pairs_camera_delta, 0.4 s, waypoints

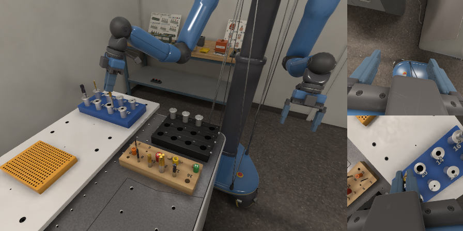R -257 -110 729, -33 87 37, -56 -50 66, 9. L 468 32 698, -17 94 28, -91 -26 33, 94. Base. Camera 1449, 1 -80 -60

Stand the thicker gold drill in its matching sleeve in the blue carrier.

R: position x=-42 y=-52 z=+73 rotation rx=+0.0 ry=+6.3 rz=+4.8 grip=-9 | L: position x=+0 y=+0 z=+0 | base forward=+0 left=+0 turn_left=+0.0
